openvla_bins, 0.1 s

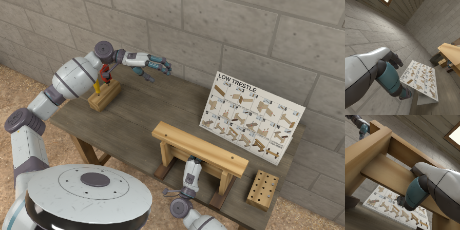R 130 167 1315, 47 -55 69, 5 -76 -64, 23, tips 22 29 150, 29 79 150, 5 65 151. L -59 -175 1311, 72 47 51, -66 24 71, 90, tips 21 -3 153, 29 -113 155, 6 -113 155. Base. Camera 1222, -4 -64 -77

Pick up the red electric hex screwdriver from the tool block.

128 128 128 128 128 128 17 128 128 128 128 128 128 128 128 128 113 121 140 143 124 133 192 128 128 128 128 128 128 128 128 128 128 128 128
